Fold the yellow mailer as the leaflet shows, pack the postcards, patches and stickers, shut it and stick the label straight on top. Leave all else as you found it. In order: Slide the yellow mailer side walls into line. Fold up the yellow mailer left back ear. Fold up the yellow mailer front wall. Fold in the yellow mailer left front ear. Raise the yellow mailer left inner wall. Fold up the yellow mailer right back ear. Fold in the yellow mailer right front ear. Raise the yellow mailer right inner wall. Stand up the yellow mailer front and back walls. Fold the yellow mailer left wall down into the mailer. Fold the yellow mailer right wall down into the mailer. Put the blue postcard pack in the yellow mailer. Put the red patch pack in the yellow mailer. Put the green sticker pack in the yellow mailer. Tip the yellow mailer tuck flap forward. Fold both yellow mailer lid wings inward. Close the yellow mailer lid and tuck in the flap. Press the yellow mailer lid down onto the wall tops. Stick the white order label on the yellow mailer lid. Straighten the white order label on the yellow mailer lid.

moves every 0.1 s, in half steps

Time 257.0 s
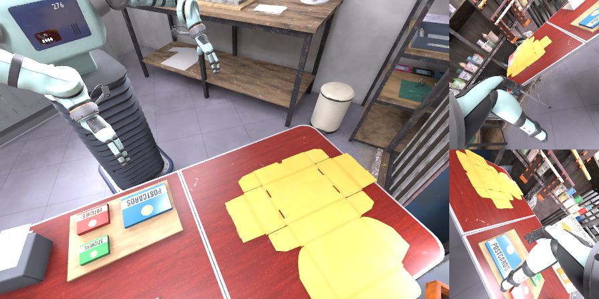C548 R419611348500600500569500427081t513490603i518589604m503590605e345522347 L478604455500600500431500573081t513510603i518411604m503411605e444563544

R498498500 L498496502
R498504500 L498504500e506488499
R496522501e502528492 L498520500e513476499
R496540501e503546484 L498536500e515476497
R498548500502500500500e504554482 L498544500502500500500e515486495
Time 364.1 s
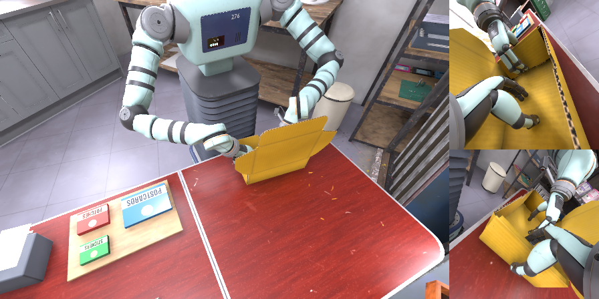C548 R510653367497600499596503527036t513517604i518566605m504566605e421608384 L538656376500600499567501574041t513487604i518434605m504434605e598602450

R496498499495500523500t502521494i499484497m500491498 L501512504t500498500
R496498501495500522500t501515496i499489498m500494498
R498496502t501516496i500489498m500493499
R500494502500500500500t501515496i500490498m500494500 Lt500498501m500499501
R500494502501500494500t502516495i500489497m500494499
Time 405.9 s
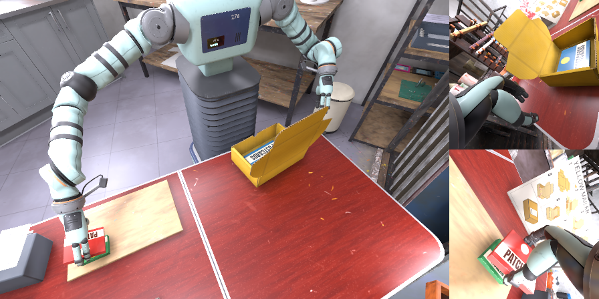C548 R402642294475596485543497410066t513496604i517574607m503577605e386583390 L582626408499598482506518598035t513484605i517437605m503437606e599614505

Ri499489501
hold
Ri500490500
Ri500490500
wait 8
R498496508t499506501i500489501m500496500
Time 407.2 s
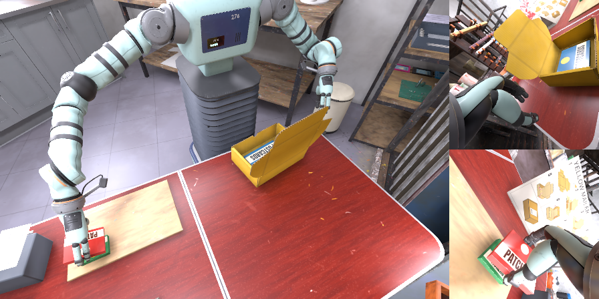C548 R402642294475596485543497410066t513496604i516574607m503577605e386583390 L582626408499598482506518598035t513484605i517437605m503437606e599614505

R489496532t499508502i500487501
R478496555
R474496562t500510503
R480496555i500490500
R489496532i500491500
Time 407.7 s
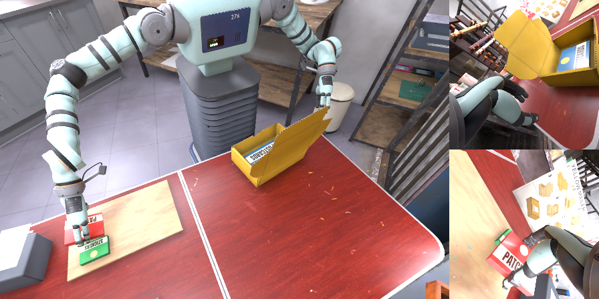C548 R397642305475596485543497410067t511493604i517572608m503574605e377576399 L582625408499598482506518598035t513484605i517437605m503437606e599614505

Rt501508502i501507499m500498500
Rt501514502i500505499m500496499
Rt501519502i500499500m500493499
Rt500516502i500494501
Rt500513501i500493501m500490499
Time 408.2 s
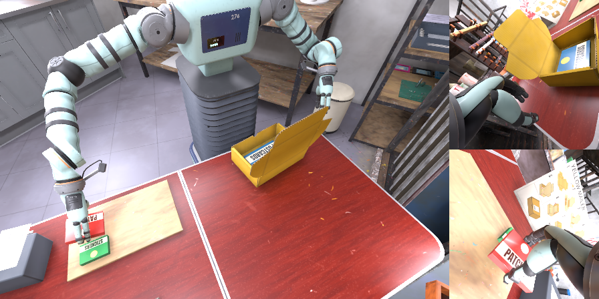C548 R397642306475596485543497410066t513498605i517577607m503576605e377575400 L582626408499598482506518598035t513484605i517437605m503437606e599614505

R502498498t499512501
R511508476m501490499
R521520451500502500500
R521528449
R519532461
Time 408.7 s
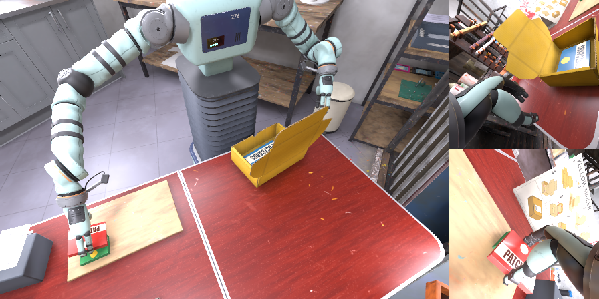C548 R399645299475596486542498409066t512497605i517576608m504575605e384583393 L582626408499598482506518598035t513484605i517437605m503437606e599614504

R510536480498502502500
R505536497
R502522502
hold
R498514502t503513502i501495501m500493500
